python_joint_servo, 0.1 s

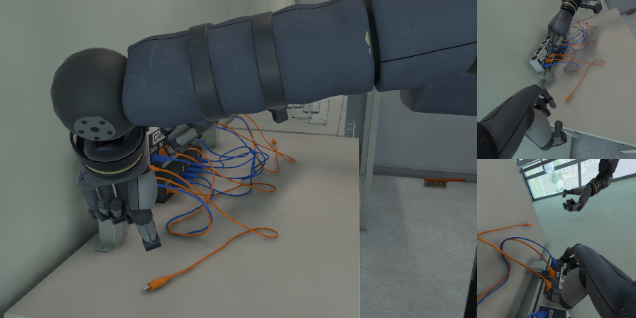R joints 61 0 -78 90 27 -52 -9, 517 226 148, 64 10 -76, -2 99 12, 12, tips 18 28 106, 17 66 108, 7 44 74, -10 40 66, -22 39 59. L joints 56 88 -68 78 132 -71 -70, 421 512 142, -13 -12 -98, -61 79 -2, 16, tips 17 -25 106, 17 -69 108, 6 -43 74, -10 -40 66, -21 -39 59. Torso joints 726. Base. Camera 185 953 397, 26 -91 -31, -96 -28 1
right.servo_j([1.056, -0.008, -1.366, 1.572, 0.463, -0.907, -0.160])
right.gripper.move(0.012)
right.move_thumb(0.018, 0.028, 0.106)
right.move_index(0.017, 0.066, 0.108)
right.move_middle(0.007, 0.044, 0.074)
right.move_ring(-0.010, 0.040, 0.066)
right.move_little(-0.022, 0.039, 0.059)
left.servo_j([0.971, 1.534, -1.186, 1.364, 2.295, -1.245, -1.227])
left.gripper.move(0.016)
left.move_thumb(0.017, -0.025, 0.106)
left.move_index(0.017, -0.069, 0.108)
left.move_middle(0.006, -0.043, 0.074)
left.move_ring(-0.010, -0.040, 0.066)
left.move_little(-0.021, -0.039, 0.059)
torso.move(0.726)
base.move(0.000, 0.000, 0.000)

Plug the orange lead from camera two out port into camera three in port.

right.servo_j([1.059, 0.016, -1.376, 1.629, 0.485, -0.901, -0.182])
right.move_ring(-0.010, 0.040, 0.065)
left.servo_j([0.977, 1.552, -1.176, 1.421, 2.296, -1.206, -1.115])
left.gripper.move(0.012)
left.move_thumb(0.017, -0.028, 0.105)
left.move_index(0.017, -0.066, 0.107)
left.move_middle(0.006, -0.043, 0.073)
left.move_ring(-0.010, -0.040, 0.065)
